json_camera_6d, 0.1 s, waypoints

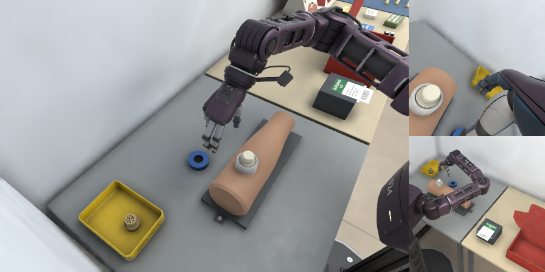R 44 -2 551, 0 65 76, -66 57 -49, 74, tips 13 -4 105, 20 82 105, 5 82 105, -9 34 54, -18 32 49. Camera 1368, 0 -65 -76
{"arm": {"position": [0.044, -0.002, 0.551], "rotation": [0.755, 0.495, -0.431, -0.656, 0.574, -0.490], "gripper": 0.074, "thumb": [0.013, -0.004, 0.105], "index": [0.020, 0.082, 0.105], "middle": [0.005, 0.082, 0.105], "ring": [-0.009, 0.034, 0.054], "little": [-0.018, 0.032, 0.049]}}

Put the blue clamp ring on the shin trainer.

{"arm": {"position": [0.012, 0.024, 0.616], "rotation": [0.844, 0.406, -0.350, -0.536, 0.644, -0.547], "gripper": 0.073, "thumb": [0.013, -0.004, 0.105], "index": [0.020, 0.082, 0.105], "middle": [0.005, 0.082, 0.105], "ring": [-0.009, 0.035, 0.054], "little": [-0.017, 0.032, 0.049]}}
